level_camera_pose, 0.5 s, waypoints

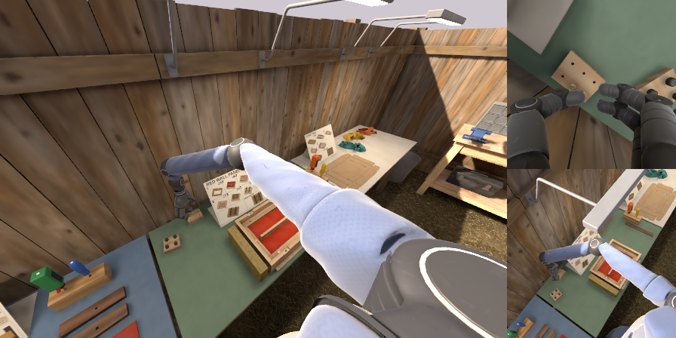R -404 853 673, 1 100 -1, -27 -1 -96, 19, tips 0 -22 159, 15 20 160, -15 20 160. Base. Camera 927, 0 60 80, 100 0 0
R399713418501600499473499404019t500500500i500500500m500500500 B500500500

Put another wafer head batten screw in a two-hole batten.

R393715424500600500475500403020t500501500
